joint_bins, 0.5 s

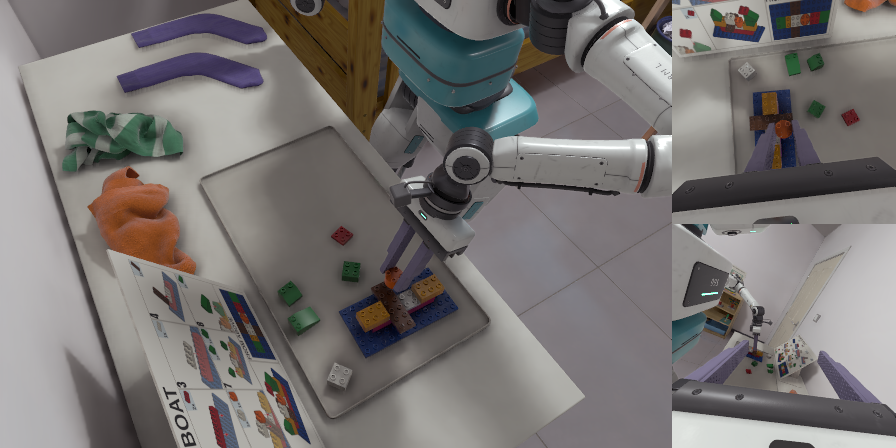R joints 21 26 34 125 -63 98 -47, 347 -195 396, 21 97 -7, 91 -17 38, 128. L joints 69 89 -84 133 -117 66 52, 385 362 89, 35 1 -94, 5 -100 1, 30. Torso joints 336. Base. Camera 668 667 814, -28 -50 -82, -88 48 0

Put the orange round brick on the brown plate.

128 128 128 128 128 128 128 255 121 149 123 124 134 105 97 39 128 128 128 128
